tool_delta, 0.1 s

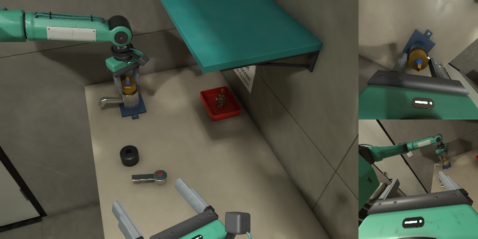R -49 442 254, -58 7 81, 78 33 54, 110. L -187 674 826, -1 100 1, -75 0 -66, 60. Base. Camera 773, -1 72 70, 100 1 0

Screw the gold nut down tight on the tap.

R500500500500500500500 L500500500500500494500 B500500500
